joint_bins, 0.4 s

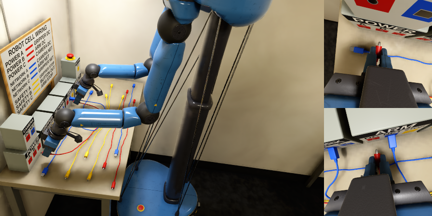R joints -23 4 90 -10 -72 25, 524 -67 889, 41 -1 -91, -2 -100 0, 12. L joints 16 2 93 7 -71 -17, 524 321 890, 41 1 -91, 1 -100 0, 12. Torso joints 802. Base. Camera 123 1029 1711, -5 -81 -58, -99 -4 15

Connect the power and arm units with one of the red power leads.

129 135 114 128 135 127 0 128 136 114 130 134 124 0 128 128 128 128
